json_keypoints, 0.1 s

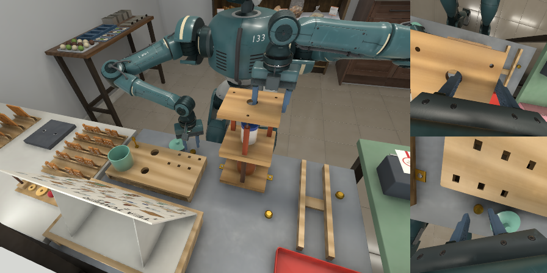R 293 -159 768, 0 0 -100, 49 -87 0, 41. L 329 133 1050, 0 0 -100, 1 100 0, 72. Base. Camera 851 144 1418, -66 -28 -69, -32 94 -7
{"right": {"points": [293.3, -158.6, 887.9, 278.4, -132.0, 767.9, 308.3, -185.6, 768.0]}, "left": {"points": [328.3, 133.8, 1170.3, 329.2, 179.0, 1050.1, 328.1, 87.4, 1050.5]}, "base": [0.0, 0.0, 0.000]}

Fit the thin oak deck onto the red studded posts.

{"right": {"points": [293.2, -158.7, 888.3, 278.3, -132.2, 768.3, 308.2, -185.8, 768.4]}, "left": {"points": [327.4, 134.5, 1166.3, 328.1, 173.7, 1046.0, 327.4, 93.6, 1046.6]}, "base": [-0.1, 0.0, 0.000]}
